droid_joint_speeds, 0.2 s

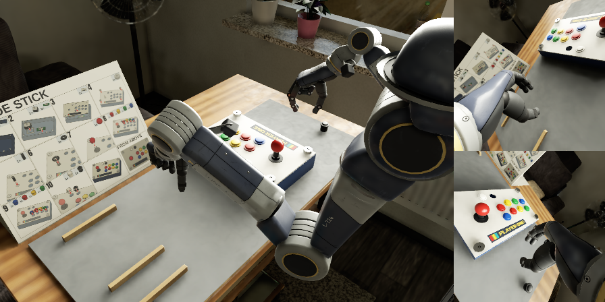R joints 29 12 -19 110 24 -91 -28, 427 -204 146, 0 0 -100, 90 44 0, 39, tips 15 20 124, 24 74 125, 7 74 126, -10 40 66, -22 39 59. L joints 14 21 7 102 25 -98 -41, 451 251 161, 0 0 -100, -87 49 0, 45, tips 15 -16 124, 24 -77 125, 6 -77 125, -10 -40 65, -22 -39 59. Torso joints 684. Base. Camera -35 630 715, 53 -58 -62, -73 -68 2

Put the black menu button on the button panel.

[0.43, 0.02, 0.36, -0.29, 0.38, -0.07, -0.85, 0.59, 0.000, 0.000, 0.000, 0.000, 0.000, 0.000, 0.000, 0.000, 0.000, 0.000, 0.000, 0.000, 0.000, 0.000, 0.000, 0.00, 0.00, 0.00, 0.00, 0.00, 0.00, 0.00, 0.53, 0.000, 0.000, 0.000, 0.000, 0.000, 0.000, 0.000, 0.000, 0.000, 0.000, 0.000, 0.000, 0.000, 0.000, 0.000, 0.000, 0.000, 0.000, 0.00]
